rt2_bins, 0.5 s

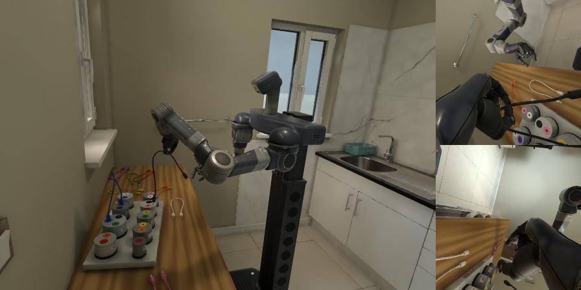R 342 -162 982, 61 58 -54, -69 72 0, 19, tips 15 23 124, 15 70 125, 6 44 74, -10 40 66, -22 39 59. L 509 -6 1170, 21 -16 -96, 58 82 -1, 0, tips 18 -40 107, 19 -53 109, 7 -45 63, -10 -43 56, -22 -42 51. Base. Camera 602 1046 1504, -28 -92 -26, -96 28 6

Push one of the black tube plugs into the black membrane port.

0 128 125 127 129 128 128 207 128 128 128 128 128 128 128 128 128 128 128 128 128 128 128 128 125 128 129 128 128 254 128 128 128 128 128 128 128 128 128 128 128 128 128 128 128 128 128 128
